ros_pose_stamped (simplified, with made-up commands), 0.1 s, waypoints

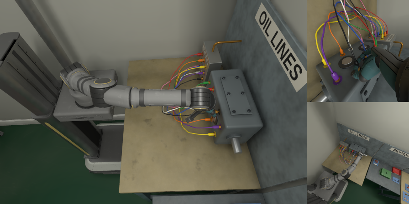R 644 -170 163, 58 -26 -77, -3 94 -34, 2, tips 15 28 90, 17 49 91, 5 38 53. Base. Camera 431 -516 810, -5 54 -84, 100 -1 -7
pose: {position: {x: 0.6436, y: -0.1703, z: 0.1635}, orientation: {x: -0.066, y: 0.938, z: -0.160, w: 0.300}}
gripper: {position: 0.0024}
thumb: {thumb_x: 0.0154, thumb_y: 0.0281, thumb_z: 0.0900}
index: {index_x: 0.0171, index_y: 0.0487, index_z: 0.0914}
middle: {middle_x: 0.0054, middle_y: 0.0376, middle_z: 0.0527}
base: {forward: 0.0000, left: 0.0000, turn_left: 0.000}

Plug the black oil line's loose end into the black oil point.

pose: {position: {x: 0.6529, y: -0.1708, z: 0.1646}, orientation: {x: -0.061, y: 0.938, z: -0.163, w: 0.301}}
gripper: {position: 0.0009}
thumb: {thumb_x: 0.0174, thumb_y: 0.0461, thumb_z: 0.0790}
index: {index_x: 0.0191, index_y: 0.0317, index_z: 0.0794}
middle: {middle_x: 0.0054, middle_y: 0.0374, middle_z: 0.0530}
base: {forward: 0.0000, left: -0.0002, turn_left: 0.000}
